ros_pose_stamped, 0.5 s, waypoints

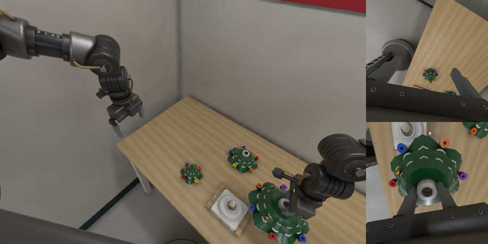R 353 -302 219, 1 -1 -100, 96 -27 1, 43. L 501 299 338, 0 0 -100, 94 -34 0, 110. Base. Camera 128 15 813, 66 13 -74, 19 -98 0
right_pose: {position: {x: 0.3532, y: -0.3020, z: 0.2188}, orientation: {x: 0.796, y: 0.605, z: 0.001, w: 0.004}}
right_gripper: {position: 0.0434}
left_pose: {position: {x: 0.5012, y: 0.2994, z: 0.3378}, orientation: {x: 0.819, y: 0.573, z: 0.000, w: 0.000}}
left_gripper: {position: 0.1100}
base: {forward: 0.0000, left: 0.0000, turn_left: 0.000}

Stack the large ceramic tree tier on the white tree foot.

right_pose: {position: {x: 0.3627, y: -0.1528, z: 0.1984}, orientation: {x: 0.681, y: 0.732, z: 0.002, w: 0.003}}
right_gripper: {position: 0.0316}
left_pose: {position: {x: 0.5010, y: 0.2999, z: 0.3376}, orientation: {x: 0.819, y: 0.573, z: -0.001, w: 0.001}}
